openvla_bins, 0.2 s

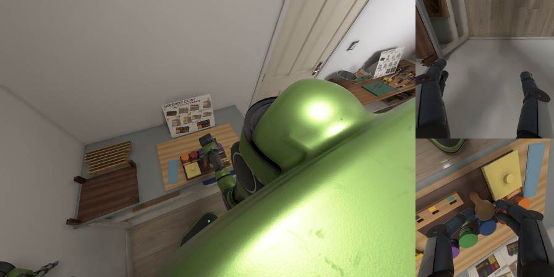R -16 149 985, -35 54 76, -94 -18 -30, 39, tips 0 -29 145, 12 27 147, -12 28 147. L -640 594 545, -14 54 83, 25 83 -50, 126, tips 0 75 145, 12 -74 147, -12 -74 147. Base. Head -45 55. Camera 1030, 0 -57 -82

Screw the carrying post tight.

127 127 129 127 80 61 79 128 128 128 128 128 128 128 128 128 128 128 128 128 128 128 255 128 128 128 128 128 128 128 128 128 128 128 128 128 128
